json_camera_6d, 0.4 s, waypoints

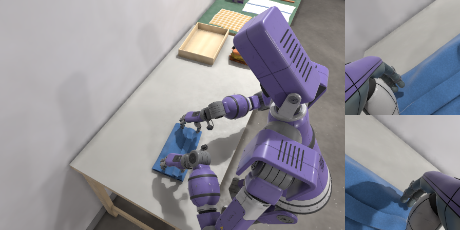R 93 73 1272, -4 61 79, -92 -33 20, 65, tips 15 7 124, 21 87 125, 4 87 125, -13 87 122. L 9 245 1136, -4 61 79, 91 35 -22, 65, tips 15 -7 124, 21 -87 126, 4 -87 125, -13 -87 122. Base. Camera 1091, 0 -63 -78
{"right": {"position": [0.093, 0.073, 1.272], "rotation": [-0.382, 0.723, -0.576, -0.923, -0.326, 0.202], "gripper": 0.065, "thumb": [0.015, 0.007, 0.124], "index": [0.021, 0.087, 0.125], "middle": [0.004, 0.087, 0.125], "ring": [-0.013, 0.087, 0.122]}, "left": {"position": [0.009, 0.245, 1.136], "rotation": [0.412, -0.709, 0.572, 0.910, 0.350, -0.221], "gripper": 0.065, "thumb": [0.015, -0.007, 0.124], "index": [0.021, -0.087, 0.126], "middle": [0.004, -0.087, 0.125], "ring": [-0.013, -0.087, 0.122]}, "base": [0.000, 0.000, 0.000]}

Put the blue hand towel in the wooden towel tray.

{"right": {"position": [0.083, 0.077, 1.257], "rotation": [-0.254, 0.757, -0.602, -0.956, -0.102, 0.275], "gripper": 0.065, "thumb": [0.015, 0.007, 0.124], "index": [0.021, 0.087, 0.125], "middle": [0.004, 0.088, 0.125], "ring": [-0.013, 0.087, 0.122]}, "left": {"position": [0.017, 0.229, 1.143], "rotation": [0.558, -0.641, 0.527, 0.821, 0.334, -0.463], "gripper": 0.065, "thumb": [0.015, -0.007, 0.124], "index": [0.021, -0.087, 0.126], "middle": [0.004, -0.086, 0.125], "ring": [-0.013, -0.087, 0.122]}, "base": [0.000, 0.000, 0.000]}
